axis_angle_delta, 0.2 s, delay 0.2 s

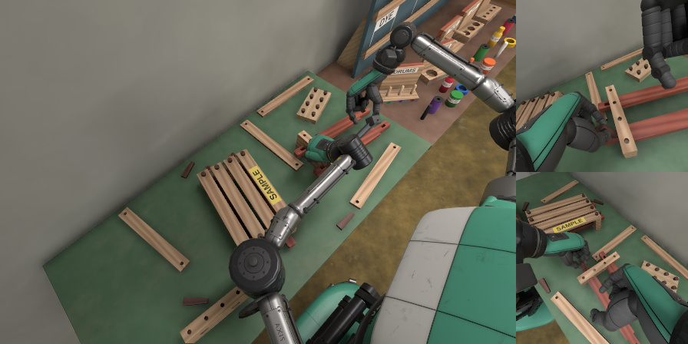R 443 -386 214, -52 19 -83, 81 42 -41, 19, tips 15 23 124, 15 70 126, 6 43 74, -10 40 66, -21 39 59. L 472 -270 122, 0 -27 -96, -100 -5 2, 0, tips 15 -36 124, 16 -57 125, 6 -44 71, -10 -41 63, -21 -40 57. Base. Camera 230 175 828, 41 -32 -85, -68 -73 -6

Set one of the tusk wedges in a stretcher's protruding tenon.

right position: 0.0 0.0 0.0; rotation: 0.70 -0.69 -0.17 0.1; gripper: 1.9; thumb: 0.0 0.0 0.0; index: -0.1 0.1 -0.1; middle: 0.0 0.0 0.0; ring: 0.0 0.0 0.0; little: 0.0 0.0 0.0
left position: -0.2 -1.4 -0.1; rotation: -0.45 -0.76 -0.46 0.1; gripper: 0.1; thumb: 0.0 -0.3 -0.1; index: 0.0 0.3 -0.1; middle: 0.0 0.0 0.0; ring: 0.0 0.0 0.0; little: 0.0 0.0 0.0
base: 0.0 0.0 0.0
